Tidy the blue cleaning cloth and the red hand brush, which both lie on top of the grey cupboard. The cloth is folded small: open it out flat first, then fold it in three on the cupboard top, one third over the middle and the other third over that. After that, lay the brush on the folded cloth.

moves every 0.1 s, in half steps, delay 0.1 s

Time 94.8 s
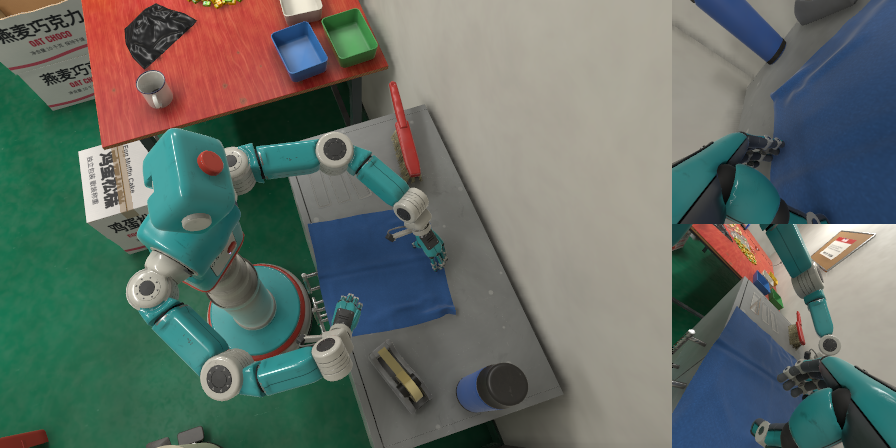C567 R494750304505598520524479595036t510508582i513554583m502554582r491555580l482555572e440732272 L543776343501600498436502577063t511505581i514430582m503430582r492430580l482432568e488729388

Lt498499500
hold
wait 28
R486504540496488501500i500499500m500499500r500499500 L496474501t499497502i500502501m500503501r500503500l500502501
R476512580491476502500 L495448503t499490502i500512501m500513500r500513500l500509504
R469514597489472501500e520500526 L491442518500504498500t500489501
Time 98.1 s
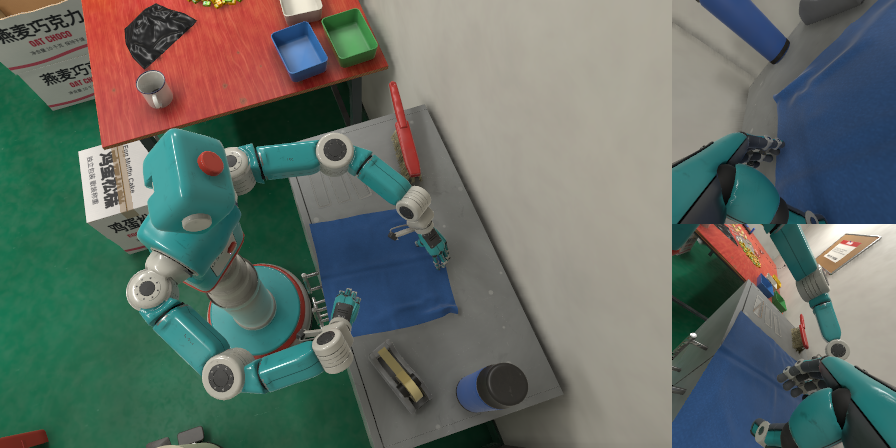C567 R493751309503598519519481596036t510508582i513554583m502554582r491554580l482555572e440732273 L544773343501600498436502577062t509504582i514432582m503431583r492432580l482433568e488729387

R469514597490472499500 L487452534500508498500t501490500i500511500m500511500r500512500l500507503
R470516596492474500500 L485472550500512500500t500494499i500503499r500505500l500507501
R470518596492476500500 L487488559500514500500t500498499i500503499m500504500r500504500
R468520593494480500500 L486496563500514500500t500497500i500501500l500503500
R467522591496484501500 L486496564502514500500t501488498i500507500m500505499r500501500
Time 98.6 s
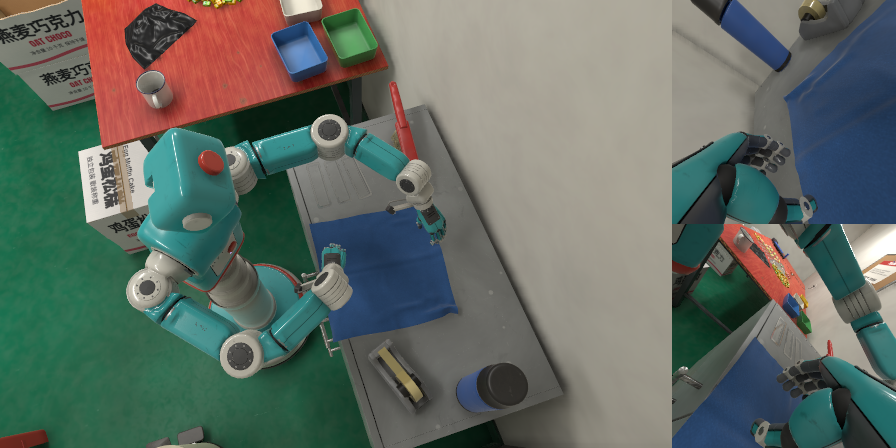C567 R485756335500599510495490599035t510508582i513553583m502553582r491554580l482555572e447733281 L542765355502600497443503582037t510492582i514445582m503445583r492446580l482445572e486726396

R467524591496488499500 L484496564502514500500t501500500i500502500m500501500
R469524591496488499500e521496555 L484496562500514498500t500503500
R469524591496488499500e522476559 L486496563500514498500
R470522585496490499500e518476560 L487496559502514500500
R479514552498494500500 L489498536t500501500
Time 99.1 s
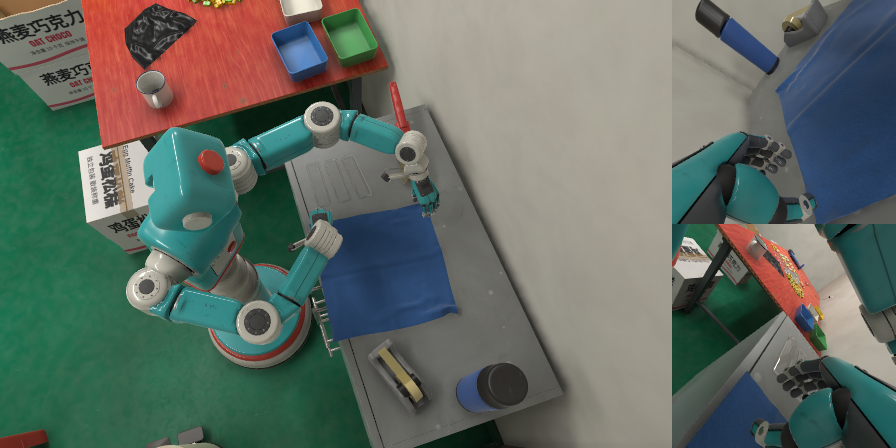C567 R478763359499600506483494598035t510508582i513553583m502553582r491554580l482555572e453732295 L539764372502600498454503589034t510491582i514447582m503447583r492446580l482445572e482727405

L493498511
hold
hold
hold
hold
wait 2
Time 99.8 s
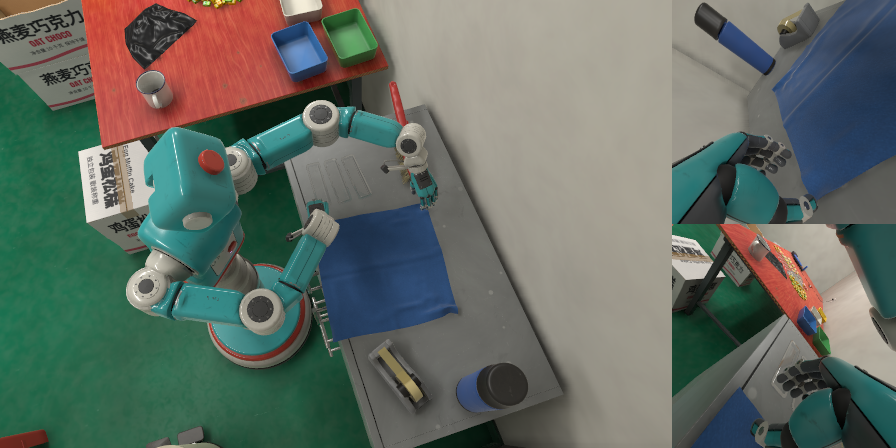C567 R476764364499600505482495598035t510508582i513553583m502553582r491554580l482555572e454730300 L539764376501600499456502590035t510492582i514447582m503447583r492446580l482445572e481727406

L494496499
hold
L494498499
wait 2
R498530500 L496528499
R499558498 L496556499
R499558498 L496558499
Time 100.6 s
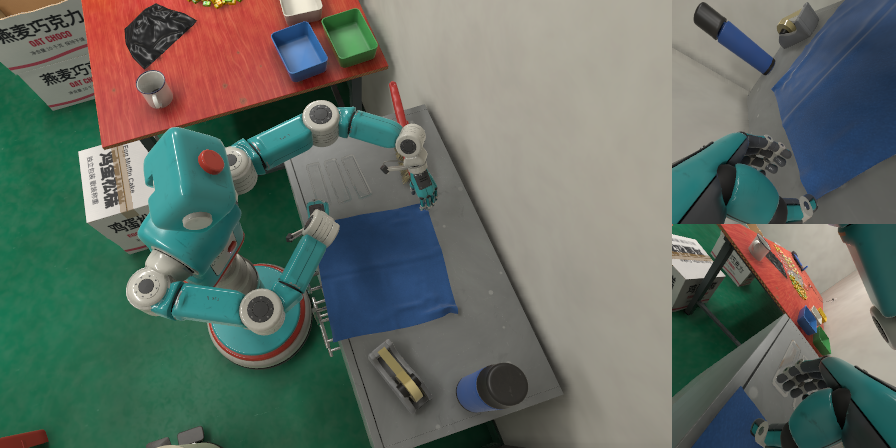C567 R476766363499600505482495598035t510508582i513553583m502553582r491554580l482555572e454732300 L539766375501600499456502590035t510492582i514447582m503447583r492446580l482445572e481728406

R496542499 L496542499
R496522499 L494520499
R496506499
hold
Rt500500501
